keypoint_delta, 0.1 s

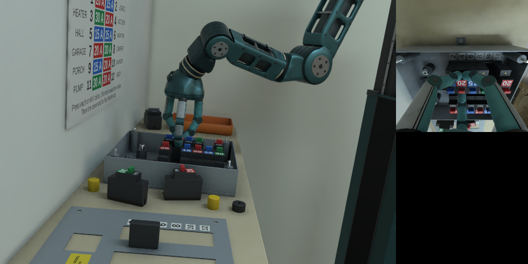R -20 229 920, -1 100 -2, 84 0 -54, 27, tips 0 -9 153, 8 4 153, -42 24 153. Base. Camera 300, 2 23 97, 100 -10 0

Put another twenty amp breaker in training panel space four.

R500515499514499492489499508t500501499i500500499m517491497 B500500500
